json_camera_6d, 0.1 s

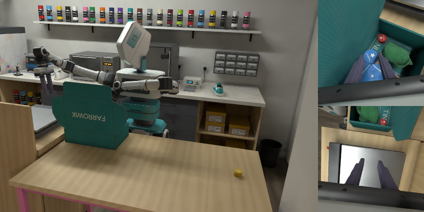R -706 -86 1646, 10 95 28, -26 30 -92, 40. L -394 92 1593, -57 82 2, -40 -30 87, 40. Base. Camera 747, 4 -95 -32
{"right": {"position": [-0.706, -0.086, 1.646], "rotation": [0.961, -0.019, -0.274, -0.257, 0.296, -0.920], "gripper": 0.040}, "left": {"position": [-0.394, 0.092, 1.593], "rotation": [-0.717, -0.488, -0.498, -0.398, -0.300, 0.867], "gripper": 0.040}, "base": [0.000, 0.000, 0.000]}

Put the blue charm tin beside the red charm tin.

{"right": {"position": [-0.707, -0.086, 1.646], "rotation": [0.961, -0.020, -0.275, -0.257, 0.296, -0.920], "gripper": 0.040}, "left": {"position": [-0.431, 0.104, 1.597], "rotation": [-0.722, -0.492, -0.486, -0.382, -0.302, 0.874], "gripper": 0.037}, "base": [0.000, 0.000, 0.000]}
